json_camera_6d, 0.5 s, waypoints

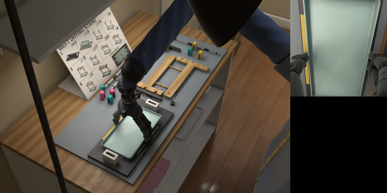R -56 140 1636, 5 70 71, 85 33 -40, 144, tips 0 -85 177, 15 82 179, -15 82 179. Base. Camera 1318, 0 -70 -71
{"arm": {"position": [-0.056, 0.140, 1.636], "rotation": [0.516, -0.629, 0.582, 0.855, 0.335, -0.396], "gripper": 0.144, "thumb": [0.000, -0.085, 0.177], "index": [0.015, 0.082, 0.179], "middle": [-0.015, 0.082, 0.179]}, "base": [0.000, 0.000, 0.000]}

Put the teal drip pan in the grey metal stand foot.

{"arm": {"position": [-0.055, 0.145, 1.640], "rotation": [0.516, -0.611, 0.600, 0.856, 0.363, -0.368], "gripper": 0.129, "thumb": [0.000, -0.060, 0.182], "index": [0.015, 0.063, 0.183], "middle": [-0.015, 0.063, 0.183]}, "base": [0.000, 0.000, 0.001]}
